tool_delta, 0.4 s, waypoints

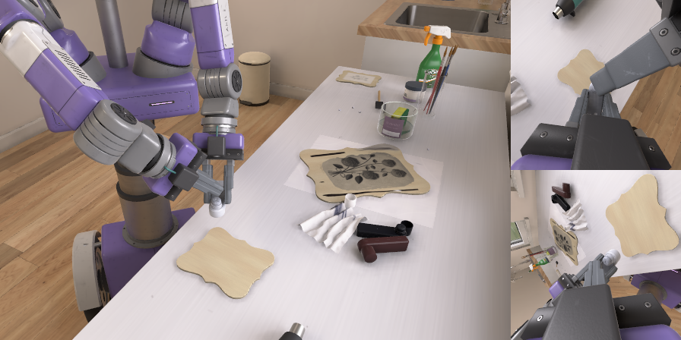R -74 422 566, 59 71 38, -60 70 -39, 0. L -71 466 591, -2 82 -57, -100 0 3, 28. Camera 1332, 0 56 83, 100 0 0

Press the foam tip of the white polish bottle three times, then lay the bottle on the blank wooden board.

R500513514 L500500500500500500472
